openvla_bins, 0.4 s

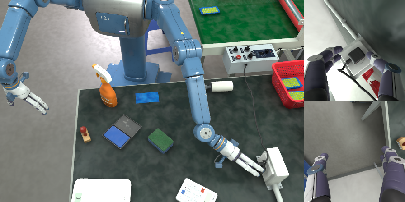R -508 23 1067, 0 57 82, 98 17 -12, 126, tips 0 -75 146, 12 74 147, -12 74 147. L 388 254 991, 82 58 0, 3 -5 100, 60, tips 0 38 145, 12 -36 147, -12 -41 147. Camera 1776, 0 -58 -82

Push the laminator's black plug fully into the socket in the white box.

128 128 128 128 128 128 255 128 128 128 128 128 128 128 128 128 126 130 106 129 135 139 118 128 128 128 128 128 128 128 128 128
